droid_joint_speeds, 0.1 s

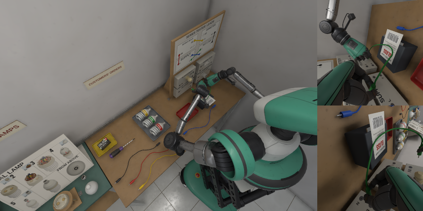R joints 45 22 -31 75 62 -67 -113, 637 -109 95, 73 7 -68, -35 89 -28, 0, tips 15 37 124, 16 60 125, 7 45 62, -10 43 56, -22 41 51. L joints 44 31 -44 115 34 -74 -37, 531 65 187, 61 27 -74, -25 96 14, 1, tips 15 -35 124, 16 -57 126, 7 -45 62, -10 -43 56, -22 -42 51. Torso joints 290. Base. Camera -44 505 1053, 53 -15 -84, -34 -94 -4

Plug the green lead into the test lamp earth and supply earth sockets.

[0.30, -0.25, -0.05, -0.60, 0.02, 0.08, -0.25, 1.00, 0.000, 0.000, 0.000, 0.000, 0.000, 0.000, 0.000, 0.000, 0.000, 0.000, 0.000, 0.000, 0.000, 0.000, 0.000, -0.01, -0.09, -0.05, -0.11, -0.12, 0.04, 0.08, 1.00, 0.000, 0.000, 0.000, 0.000, 0.000, 0.000, 0.000, 0.000, 0.000, 0.000, 0.000, 0.000, 0.000, 0.000, 0.000, 0.000, 0.000, 0.000, 0.00]
